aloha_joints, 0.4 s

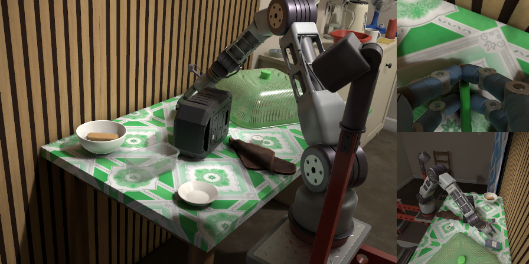R joints 29 36 95 54 39 -6, 974 -223 779, 55 27 -79, 44 -90 0, 0, tips 18 -7 146, 18 6 146, -18 14 147, -18 -9 147. Torso joints 192. Base. Camera 41 1013 1413, 51 -74 -43, -80 -60 8
[0.512, 0.625, 1.658, 0.941, 0.675, -0.104, 0.00, 0.018, -0.007, 0.146, 0.018, 0.006, 0.146, -0.018, 0.014, 0.147, -0.018, -0.009, 0.147, 0.192, 0.000, 0.000, 0.000]

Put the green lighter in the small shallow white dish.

[0.499, 0.583, 1.645, 0.888, 0.719, -0.048, 0.00, 0.018, -0.005, 0.145, 0.018, 0.002, 0.144, -0.018, 0.007, 0.145, -0.018, -0.003, 0.144, 0.192, 0.000, 0.000, 0.000]
